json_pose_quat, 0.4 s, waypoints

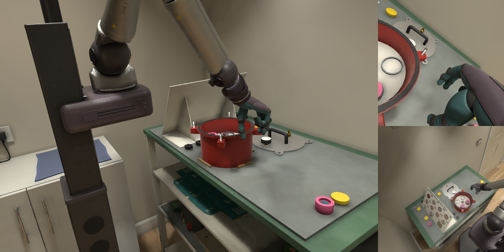R 411 -232 158, 0 1 -100, 100 -6 0, 59, tips 15 10 124, 24 84 126, 6 83 125, -10 40 66, -21 39 59. Base. Camera -138 -818 471, 45 83 -33, 86 -50 -8
{"arm": {"position": [0.411, -0.232, 0.158], "rotation": [0.003, -0.727, -0.686, -0.003], "gripper": 0.059, "thumb": [0.015, 0.010, 0.124], "index": [0.024, 0.084, 0.126], "middle": [0.006, 0.083, 0.125], "ring": [-0.010, 0.040, 0.066], "little": [-0.021, 0.039, 0.059]}, "base": [0.000, 0.000, 0.000]}

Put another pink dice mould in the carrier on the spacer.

{"arm": {"position": [0.419, -0.376, 0.113], "rotation": [0.001, -0.893, -0.451, 0.001], "index": [0.024, 0.084, 0.125], "ring": [-0.010, 0.040, 0.065]}}
